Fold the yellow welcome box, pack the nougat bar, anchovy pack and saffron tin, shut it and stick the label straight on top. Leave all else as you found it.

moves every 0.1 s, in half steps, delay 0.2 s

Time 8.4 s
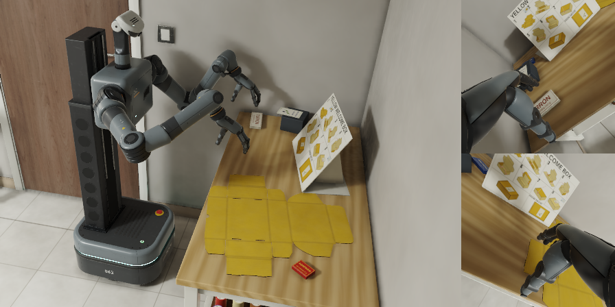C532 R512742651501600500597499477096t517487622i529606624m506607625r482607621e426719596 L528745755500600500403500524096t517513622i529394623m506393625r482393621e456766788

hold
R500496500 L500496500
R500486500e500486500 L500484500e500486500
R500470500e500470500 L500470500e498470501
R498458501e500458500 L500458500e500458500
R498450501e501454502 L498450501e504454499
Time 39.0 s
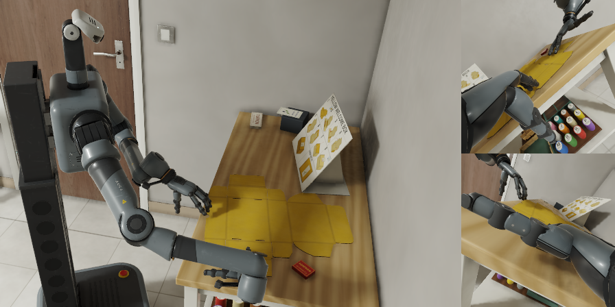C532 R521781510486593533516469594096t625505535i532635605m506653601r478644597e445718491 L476775579530595487412533535096t517513622i529394623m506393625r482393621e394743672

R508500549t499495497i500501499m500502497 L500498500501500502500
R507500545i500499501m500504495 L502496499504498512500
R507498538 L502494496510498525500
R505498522 L501496494513496536500
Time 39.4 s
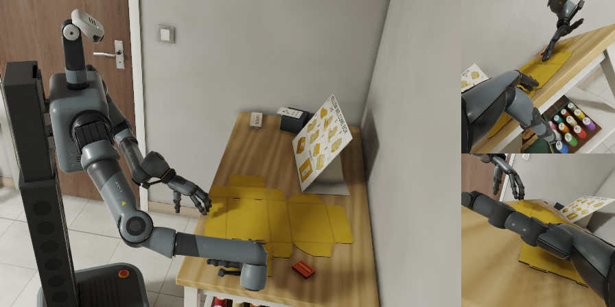C532 R522781521485593533517470594096t624502533i533636604m506653602r478644597e445721492 L476774580527596489411529535096t517513622i529394623m506393625r482393621e396743671

Rm500500499 L501502494515494539500
L501506494513494533500
L498512494509494524500
Rm500503496 L499518496505496516500m500502501
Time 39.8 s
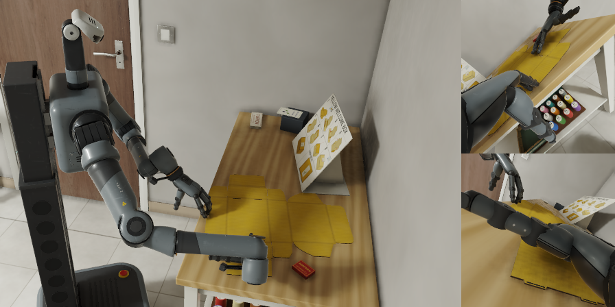C532 R523780524486593533516469594096t624501532i532636605m506653601r478644597e445721493 L476773579503600499406503533096t517513622i529394623m506391624r482393621e406741664

hold
Lm500504502
Rm500502497
Lm500504503
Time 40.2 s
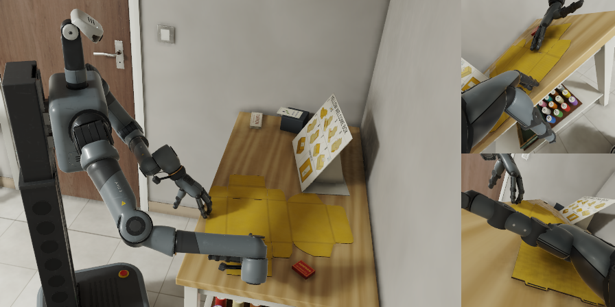C532 R522780524486593533516469594096t624501532i532636605m506655600r478644597e445721493 L476773578500600500405500530096t517513622i529394623m506391623r482393621e407741662

hold
R504504499
Lm500505503
R503504498500500500500
R503502498 Lm500505503
hold
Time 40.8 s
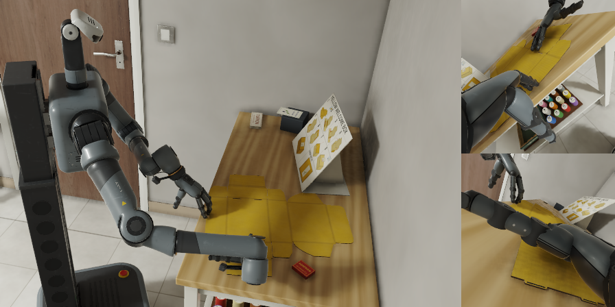C532 R523781524486593533516469594096t624501532i532636605m506653601r478644597e445721493 L476773578500600500405500530096t517513622i529394623m506392624r482393621e407741662

hold
R497482502497504492500e471490472
R488460504490506485500 Lm500505502
R477450503486504483500 L496524501m500505502
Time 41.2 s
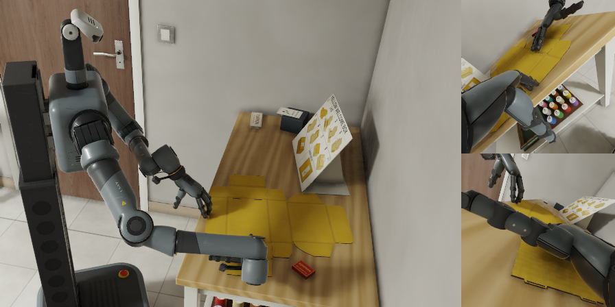C532 R522778524490595531517471594096t624501532i532636605m506653601r478644597e443721491 L476772578500600500405500530096t517513622i529394623m506393625r482393621e407741662

R473452501483504485500
R467458503483504488500
R461468505487502490500
R454480506493502495500 Lm500506502
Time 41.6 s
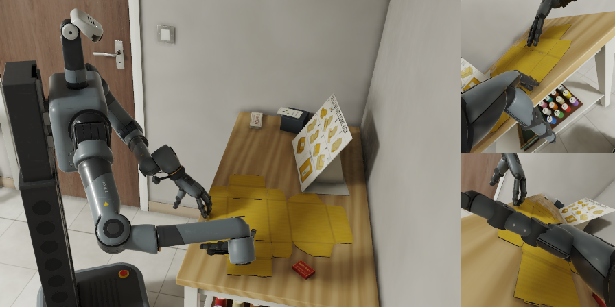C532 R516769525500598520517480597096t624501532i532636605m506653601r478644597e429715479 L476773578501600500405500530096t517513622i529394623m506392625r482393621e407740662

R449492507
R449506507
R452516507503498500500
R461526508504498499500 Lm500507502
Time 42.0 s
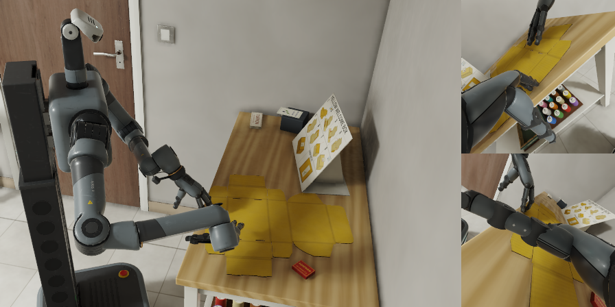C532 R505767526503599517518483597096t624501532i532636605m506653601r478644597e417712475 L476773578501600500405500530096t517513622i529394623m506392625r482393621e407740662

R471532505507500499500
R478532505507500499500e478508502
R484526502506500501500
R493516501
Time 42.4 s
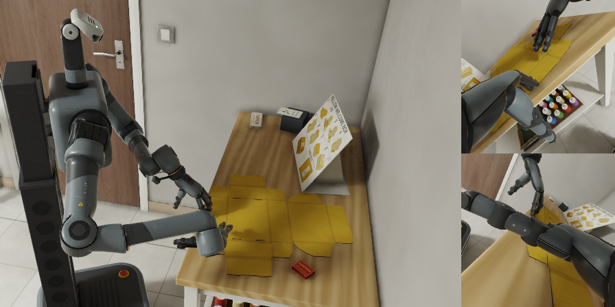C532 R497773528504598521517478596096t624501532i532636605m506653601r478644597e410714475 L476773578501600500405500531096t517513622i529394623m506392624r482393621e407740662

R503504500 Lm500507502
R520480497496500501500
R537462492491500502500
R554462491 Lm500508503
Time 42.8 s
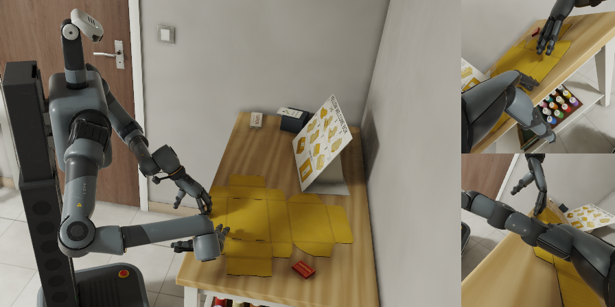C532 R498773528504598521517479596096t624501532i532636605m506654601r478644597e411714475 L476773578501600500405500531096t517513622i529394623m506392624r482393621e407741662

R563476489497500502500
R568496490
R567512485502500503500
R551524465507500499500
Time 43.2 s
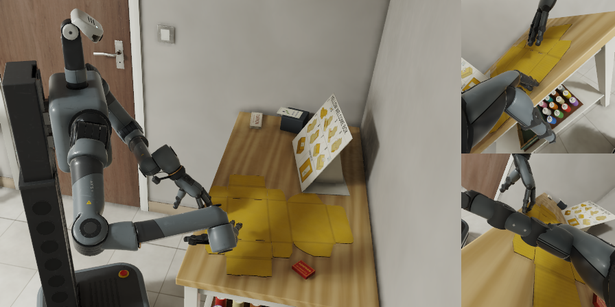C532 R512767525502598518517482597096t624501532i532636605m506654601r478644597e422713476 L476773578501600500405501531096t517513622i529394623m506392625r482393621e407740662

R531528442510500497500 L496520501
R508518420508500497500 L496500501m500508502
R491504405 L496476501e517492499
R479490405497504500500 L498458501m500508501
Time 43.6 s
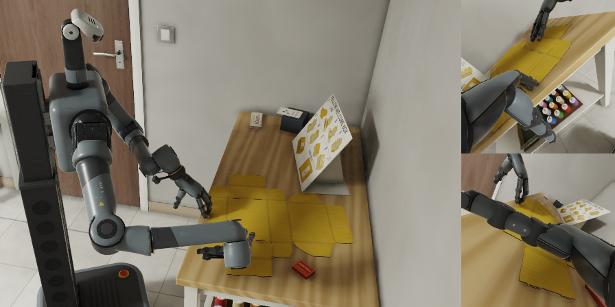C532 R518771514504597524517476596096t624501532i532636605m506654601r478644597e429716480 L476772578499600501405499531096t517513622i529394623m506393625r482393621e407740662

R471476411494508502500 L498452501m500498499
R457454432487514503500e448452462 L498470501m500494498
R447438455481520505500 Lm500493498
R453440476481520505500
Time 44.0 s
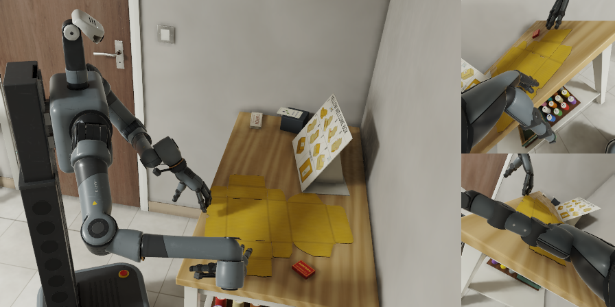C532 R511766495504598519523480595096t624501532i532636605m506654601r478644597e421709474 L475764578496600501405496531096t517513622i529394623m506397626r482393621e411739662

R465454484485516504500
R483476491492508503500
R496494498
hold
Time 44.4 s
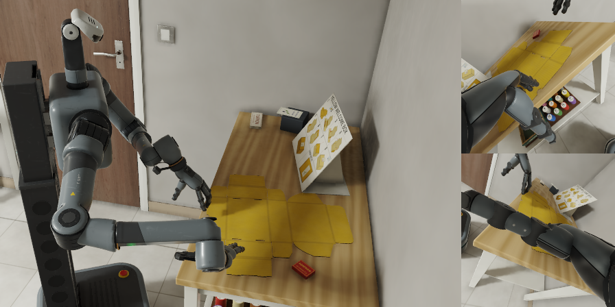C532 R503756491503600508534492594096t624501532i532636605m506654601r478644597e409701469 L475764579496600501405496531096t517513622i529394623m506393624r482393621e411739662

hold
R500500500
hold
R500484500500502500500t490489532i497473518m500461523r504464523 L513496510500498500500
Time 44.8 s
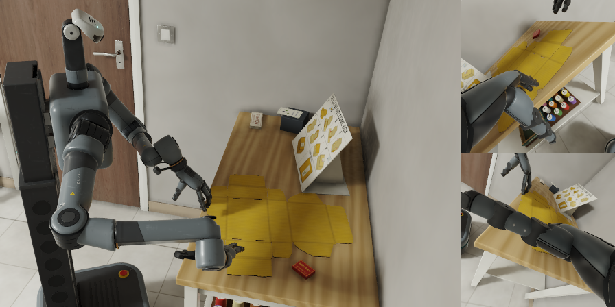C532 R503756491502600508534492594096t624501532i532636605m506654601r478644597e409701469 L475764579496600501405496531096t517513622i529394623m506393624r482393621e411739662

R503454500500504500500t469482559i497474517m500455523 L532490528501496502500
R513444510498516501500t440482573m500459517r503471517 L550484547500492503500
R529460528497536505500t415494559i499490505r501490505e498470491 L564478559500490503500
R541478539495552509500t427504533 L569476562500490503500
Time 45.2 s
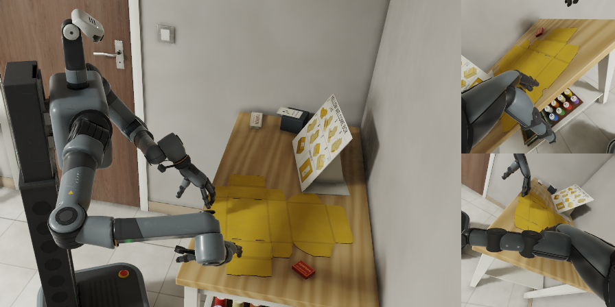C532 R505747493502600507542493590096t582481600i530610622m506609624r482609620e408698468 L484762586494600501404494527096t517513622i529394623m506393624r482393621e412737663

R546492543493558511500 L571476564501490504500
R546498543493558508500t483504503r500499500 L571478564501490504500e528472516
R545500544495558507500t490502501 L571478564501488502500e530468515
R546498545495558507500 L571476564501488502500
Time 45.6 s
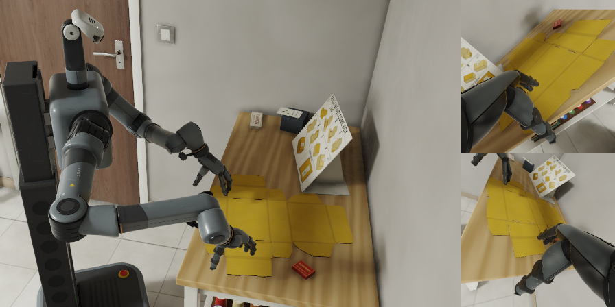C532 R515746502496600502576502564096t523486622i529606623m506607625r482607621e411690466 L499757600491600501402491519096t517513622i529394623m506393624r482393621e418732666

R547498547493558508500 L571476564500490503500
R545500544493554508500e563442512 L565478561500490503500
R539502540495548507500e562442517 L559482553501490502500
R536502536495544504500e560452521 L554482549501492502500
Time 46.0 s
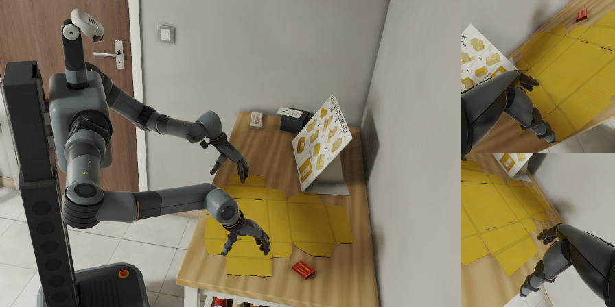C532 R523746510490599500594510532096t517487622i529606623m506607625r482607621e423678468 L512752612489599500401489512096t517513622i529394623m506393624r482393621e424726668

R531500529495538504500 L556480552500492503500
R526498523495532504500 L564478559500490503500
R517500515498520501500 L557482550501492502500
R508502507500508500500 L545484538501494502500
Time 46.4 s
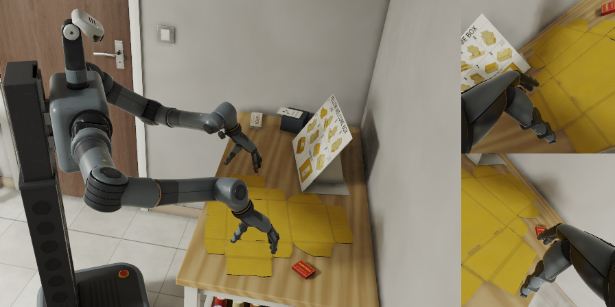C532 R530746516486599500599514500096t517487622i529606623m506607625r482607621e434674472 L527748625486599500401486504096t517513622i529394623m506393624r482393621e431718667

L525490521501496502500
hold
L498500501
hold
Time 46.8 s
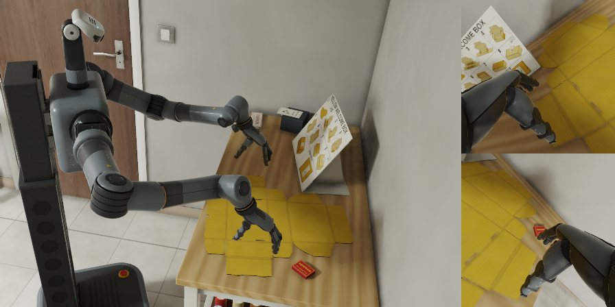C532 R530746516486599500599514498096t517487622i529606623m506607625r482607621e435676472 L532746629485599500401485502096t517513622i529394623m506393624r482393621e434714666

hold
hold
R497498500
R496498501
hold
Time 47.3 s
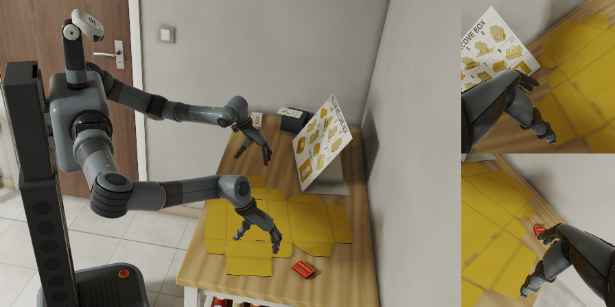C532 R530746516486599500599514499096t517487622i529606623m506607625r482607621e435676472 L532746629485599500401485502096t517513622i529394623m506393624r482393621e434714666

hold
hold
R500506500e501502502 L500506500e500506503
R500520500e501516502 L500520500e500520503
R500530500e500528500 L500530500e498530501
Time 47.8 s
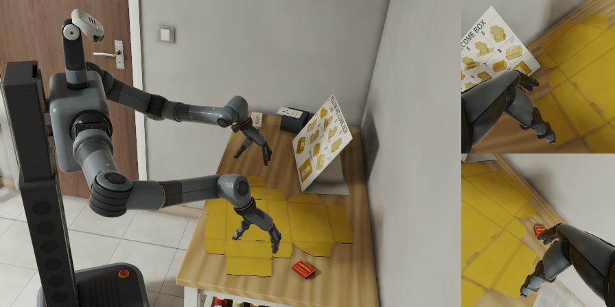C532 R530747516486599500599514499096t517487622i529606623m506607625r482607621e435676472 L532747629485599500401485502096t517513622i529394623m506393624r482393621e434714666

R501526502e500526500 L501526502e498526501
L500512500
hold
hold
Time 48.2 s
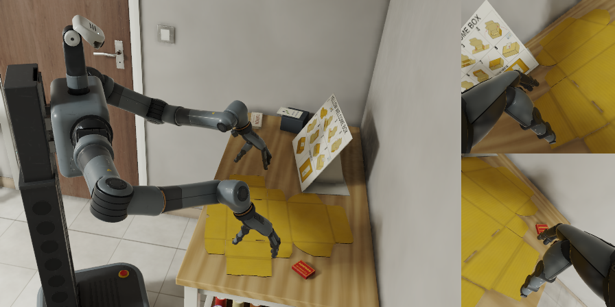C532 R530752517486599500599514499096t517487622i529606623m506607625r482607621e435681472 L532752629485599500401485502096t517513622i529394623m506393624r482393621e434719667

hold
hold
hold
Le502484519
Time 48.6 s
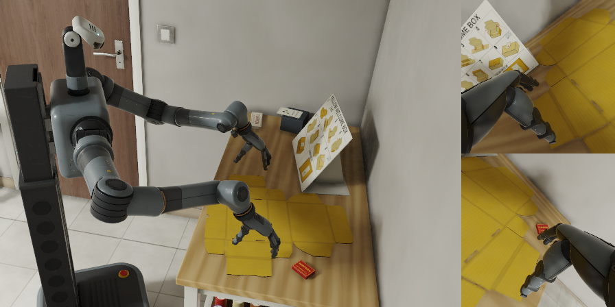C532 R530751517486599500599514499096t517487622i529606623m506607625r482607621e435681472 L532752629485599500401485502096t517513622i529394623m506393624r482393621e434719666

L500498500e507466535
L500498500e508456539
Le507454535
Le506450531
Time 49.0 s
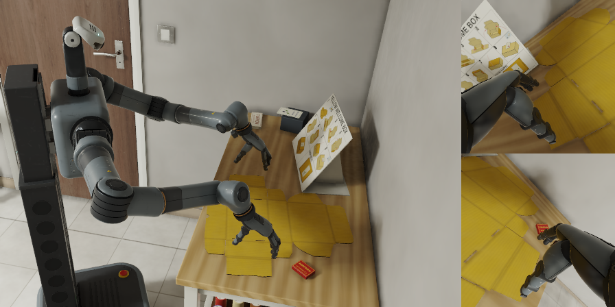C532 R530751517486599500599514499096t517487622i529606623m506607625r482607621e435681472 L532752629485599500401485502096t517513622i529394623m506393624r482393621e436713672

Le503464520
hold
hold
R500500500 L500500500
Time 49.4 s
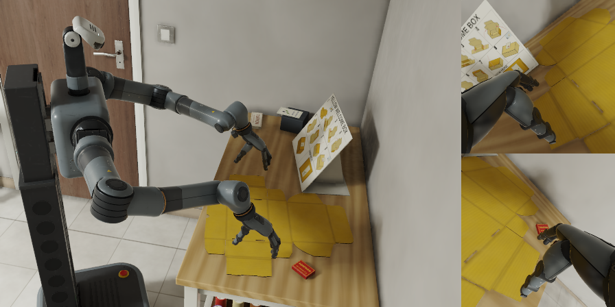C532 R530751517486599500599514499096t517487622i529606623m506607625r482607621e435681472 L532752629485599500401485502096t517513622i529394623m506393624r482393621e437706676

hold
hold
Re495524497
Re492550496
R499502498e490564497
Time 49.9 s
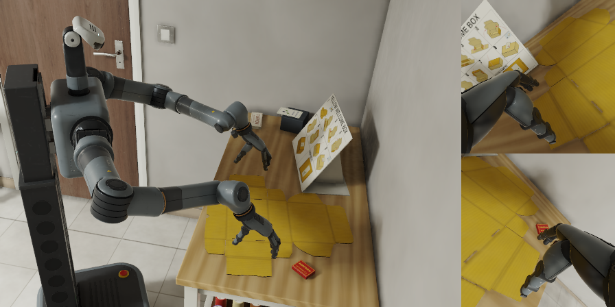C532 R530751517486599500599514499096t517487622i529606623m506607625r482607621e435683472 L532752629485599500401485502096t517513622i529394623m506393624r482393621e437706676

Re488572501
Re491578507
Re493576513
Re495572517
